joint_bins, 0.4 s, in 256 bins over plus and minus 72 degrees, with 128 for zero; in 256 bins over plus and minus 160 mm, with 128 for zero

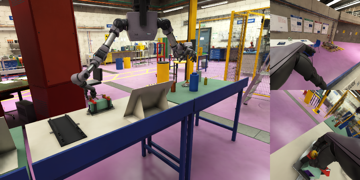R joints 19 32 44 48 -103 -158, 303 -521 128, 1 1 -100, -67 74 0, 34, tips 15 22 124, 23 71 125, 5 71 125, -11 40 66, -27 38 59. L joints -18 30 132 29 -42 52, 460 262 427, 40 -63 -66, -91 -32 -24, 96, tips 15 12 123, 26 -105 124, 5 -106 125, -16 -106 122, -40 -102 103. Torso joints 764. Base. Camera 1669 -280 569, -95 11 -28, 12 99 -4

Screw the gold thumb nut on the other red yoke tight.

128 124 130 115 125 115 57 128 133 128 128 124 128 128 122 128 128 128 128 128 128 128 128 128 128 128 128 128 255 128 128 128 128 128 128 128 128 128 128 128 128 128 128 128 128 128 128 128
